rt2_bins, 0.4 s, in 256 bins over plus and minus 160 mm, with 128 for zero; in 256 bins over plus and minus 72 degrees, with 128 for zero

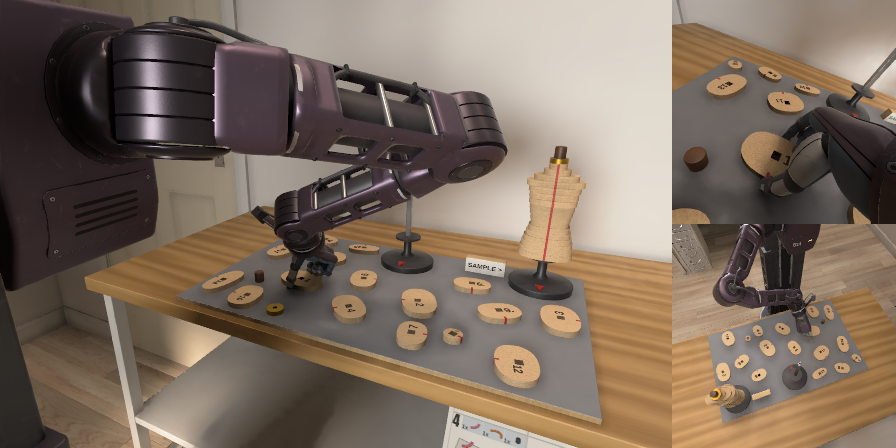R 428 -83 21, 9 36 -93, 97 -26 0, 37, tips 13 5 105, 13 71 105, 5 36 63, -8 34 56, -18 33 50. Base. Camera -207 -421 360, 87 37 -31, 39 -92 -1

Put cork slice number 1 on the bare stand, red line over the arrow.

0 129 126 137 128 128 128 192 129 140 127 129 119 127 128 128 124 128 128 126 129 128 126 128 128 128
